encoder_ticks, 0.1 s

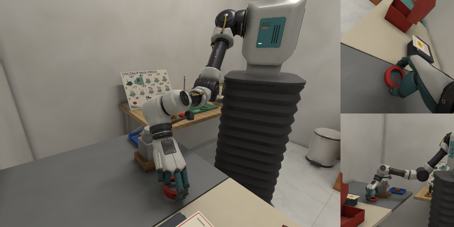R joints 31 5 70 32 -76 -51, 572 -188 26, 0 0 -100, 67 74 0, 62, tips 15 11 125, 24 88 125, 6 87 125, -10 41 57, -22 41 52. Torso joints 405. Camera 916 -34 387, -84 -41 -35, -44 90 1
2398,2100,2842,2413,1186,1471,62,15,11,125,24,88,125,6,87,125,-10,41,57,-22,41,52,405

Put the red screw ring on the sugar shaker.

2415,2116,2898,2443,1095,1457,47,17,43,118,23,70,124,6,69,122,-11,42,57,-21,41,51,405
